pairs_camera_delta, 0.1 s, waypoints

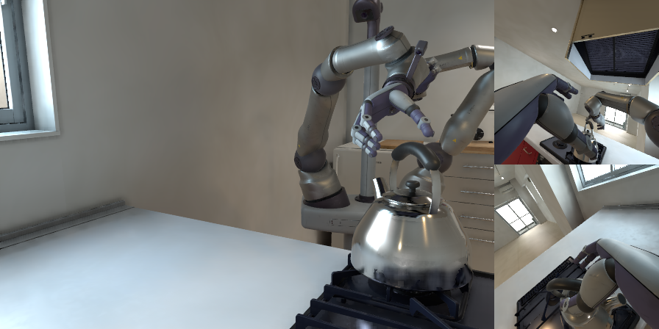R 275 -53 714, 16 69 -70, -98 17 -6, 79, tips 17 3 137, 27 98 138, 6 98 138, -16 99 134. L 461 -244 1153, -68 40 -62, -38 53 76, 106, tips 17 12 136, 28 -115 137, 5 -116 138, -18 -116 134. Camera 361, -2 -98 -17

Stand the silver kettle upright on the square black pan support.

R: position x=-4 y=-21 z=+23 rotation rx=+0.1 ry=+0.0 rz=+0.0 grip=+1 thumb thumb_x=+0 thumb_y=+1 thumb_z=+0 index index_x=+0 index_y=+0 index_z=+0 middle middle_x=+0 middle_y=+0 middle_z=+0 ring ring_x=+0 ring_y=+0 ring_z=+0 | L: position x=+0 y=+0 z=+0 rotation rx=+0.0 ry=-0.1 rz=+0.0
